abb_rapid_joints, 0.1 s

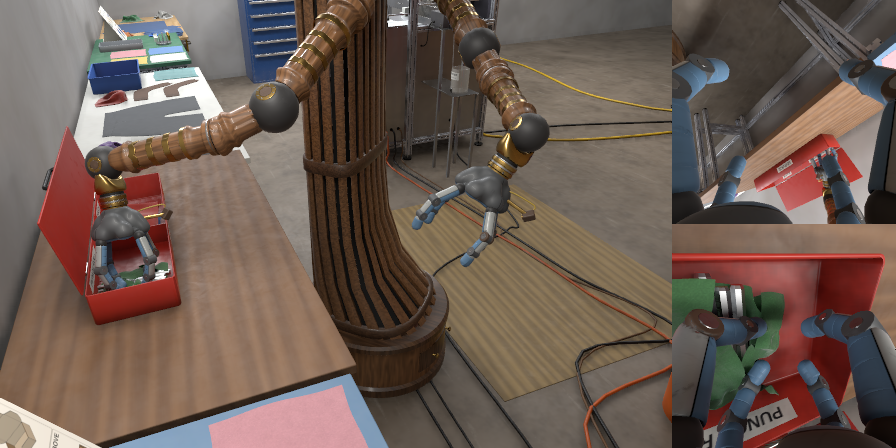R joints 93 58 87 60 -38 -87 -71, -241 -899 898, 30 -27 -91, 0 -96 28, 60, tips 0 -40 179, 40 0 179, 0 39 179, -39 0 179. L joints -49 60 -34 27 65 -75 -169, 406 -547 990, -44 -40 -81, 69 -72 -2, 160, tips 0 89 179, 90 0 179, 0 -90 179, -90 0 179. Torso joints 529. Base. Camera 643 -1505 1599, -41 76 -51, 89 46 -3
T_ROB_R: MoveAbsJ [93.0,58.1,86.9,59.9,-38.3,-87.3,-71.2], vmax, fine, tool0;
T_ROB_R: g_MoveTo 59.6;
T_ROB_R: Set_thumb [0.0,-40.2,179.0];
T_ROB_R: Set_index [39.7,-0.1,178.6];
T_ROB_R: Set_middle [-0.4,39.0,178.5];
T_ROB_R: Set_ring [-39.3,0.2,178.5];
T_ROB_L: MoveAbsJ [-48.6,59.5,-33.8,27.0,65.0,-74.8,-169.5], vmax, fine, tool0;
T_ROB_L: g_MoveTo 159.7;
T_ROB_L: Set_thumb [0.0,89.4,178.5];
T_ROB_L: Set_index [89.6,0.1,178.9];
T_ROB_L: Set_middle [0.0,-89.9,178.7];
T_ROB_L: Set_ring [-90.1,0.0,179.1];
Set_torso [529.3];
Set_base [0.0,0.0,0.0];

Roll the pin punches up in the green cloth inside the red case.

T_ROB_R: MoveAbsJ [93.8,57.8,87.1,58.8,-37.6,-86.9,-71.5], vmax, fine, tool0;
T_ROB_R: g_MoveTo 60.0;
T_ROB_R: Set_thumb [0.0,-40.0,178.6];
T_ROB_R: Set_index [40.1,-0.1,178.7];
T_ROB_R: Set_middle [-0.4,39.5,178.7];
T_ROB_R: Set_ring [-39.7,0.2,178.6];
T_ROB_L: g_MoveTo 159.5;
T_ROB_L: Set_thumb [0.0,89.6,178.5];
T_ROB_L: Set_index [90.2,0.1,178.4];
T_ROB_L: Set_middle [0.0,-89.4,178.5];
T_ROB_L: Set_ring [-90.2,0.0,178.5];
Set_base [-0.1,0.0,0.0];
